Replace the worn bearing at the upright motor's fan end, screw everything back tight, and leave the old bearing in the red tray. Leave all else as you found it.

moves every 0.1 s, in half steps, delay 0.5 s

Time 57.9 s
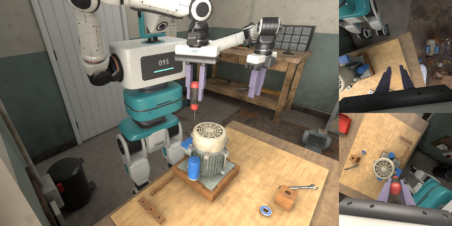C529 R522569403500600499404500527029e448491393 L589585440500600500582500557030e604533512

R500502500500396500500e505530472
R500502500503394500500
R500502500500394500500
R499502502500396500500e505518486
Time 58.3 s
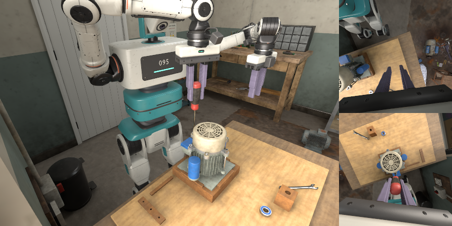C529 R522569403500600500413500451029e450498385 L589585440500600500582500557030e604533512

R499502502500396500500
R499502502500396500500
R500504500500396500500e507528483
R498504499502396501500
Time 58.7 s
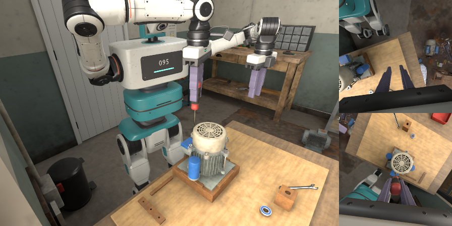C529 R522569403500600500474500403029e451505379 L589585440500600500582500557030e604533512

R498504499500396500500
R498504499500396500500
R498504499500398500500e509524487
R498504499500398500500
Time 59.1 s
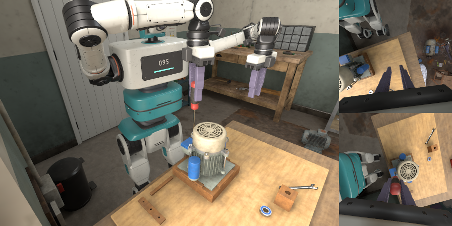C529 R522569404500600500551500414029e453510376 L589585440500600500582500557030e604533512

R498504499500396500500
R498504499500396500500e503514495
R500504497500396500500e500502500
R501504498500396500500e501506498
